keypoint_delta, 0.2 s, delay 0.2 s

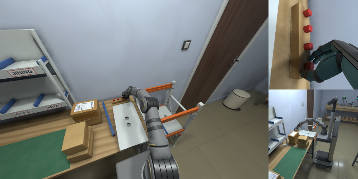R -85 667 697, 18 93 33, -88 0 48, 29, tips 13 19 105, 18 60 105, 3 60 105. Base. Camera 711, 0 63 78, 100 0 0

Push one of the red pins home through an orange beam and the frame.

R500501500485500509516501492t500511500i500491500m500491500 B500500500
